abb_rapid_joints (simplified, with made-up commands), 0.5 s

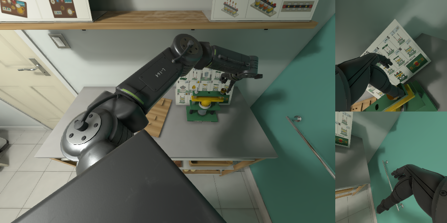R joints 133 57 -118 115 -97 67 -122, 521 -231 405, 0 0 -100, 100 0 0, 81, tips 13 -10 103, 18 89 104, 3 90 105, -11 90 102, -24 88 86. L joints 99 18 -120 58 73 -70 93, 698 210 239, 0 0 -100, -69 -72 0, 70, tips 13 2 105, 20 -81 105, 5 -80 105, -8 -34 55, -18 -33 50. Torso joints 819. Base. Head 48 52. Camera 106 54 662, 41 46 -79, 74 -67 0
T_ROB_R: MoveAbsJ [132.5,57.3,-118.0,114.7,-97.4,67.5,-121.9], v10, fine, tool0;
T_ROB_R: g_MoveTo 80.6;
T_ROB_R: Set_thumb [12.5,-10.4,103.3];
T_ROB_R: Set_index [17.8,89.0,104.3];
T_ROB_R: Set_middle [3.3,89.6,105.3];
T_ROB_R: Set_ring [-10.6,89.9,102.2];
T_ROB_R: Set_little [-23.7,87.8,85.8];
T_ROB_L: MoveAbsJ [99.4,18.5,-119.9,57.9,73.5,-70.0,92.6], v10, fine, tool0;
T_ROB_L: g_MoveTo 70.1;
T_ROB_L: Set_thumb [12.7,2.4,104.6];
T_ROB_L: Set_index [19.8,-80.8,105.2];
T_ROB_L: Set_middle [5.3,-79.9,104.7];
T_ROB_L: Set_ring [-8.4,-33.7,55.1];
T_ROB_L: Set_little [-18.0,-32.8,49.8];
Set_torso [818.8];
Set_base [0.0,0.0,0.0];
Set_head [48.0,52.0];

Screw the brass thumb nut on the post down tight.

T_ROB_R: MoveAbsJ [132.4,57.1,-118.0,114.4,-97.4,67.4,-121.9], v10, fine, tool0;
T_ROB_L: MoveAbsJ [101.2,24.4,-121.8,63.4,72.8,-68.1,92.6], v80, fine, tool0;
T_ROB_L: g_MoveTo 69.4;
T_ROB_L: Set_thumb [11.6,1.4,104.1];
T_ROB_L: Set_index [19.7,-80.4,105.2];
T_ROB_L: Set_middle [5.2,-79.4,104.7];
T_ROB_L: Set_ring [-8.4,-33.7,55.2];
T_ROB_L: Set_little [-17.8,-32.8,49.6];
Set_base [0.1,0.0,0.0];
